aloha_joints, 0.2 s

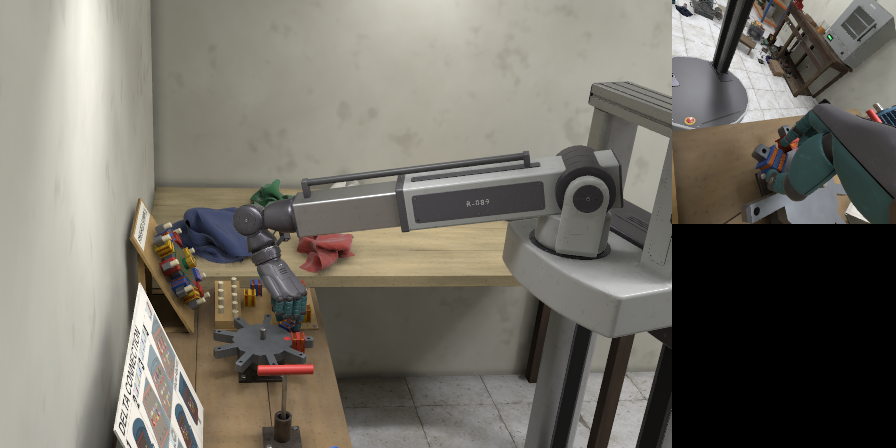R joints 31 76 197 22 -106 -144, 553 -246 85, 1 1 -100, -40 92 0, 19, tips 15 21 122, 15 74 123, 7 35 82, -9 30 76, -17 32 66. Torso joints 715. Base. Camera 1131 1182 986, -39 -83 -40, -91 40 7
[0.549, 1.326, 0.197, 0.376, -1.858, -2.522, 0.20, 0.015, 0.021, 0.122, 0.015, 0.074, 0.123, 0.007, 0.035, 0.082, -0.009, 0.030, 0.076, -0.017, 0.032, 0.066, 0.715, 0.000, 0.000, 0.000]

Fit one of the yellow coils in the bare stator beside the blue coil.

[0.597, 1.343, 0.188, 0.400, -1.858, -2.459, 0.20, 0.015, 0.022, 0.122, 0.015, 0.074, 0.123, 0.006, 0.036, 0.085, -0.009, 0.031, 0.077, -0.018, 0.032, 0.070, 0.715, 0.000, 0.000, 0.000]
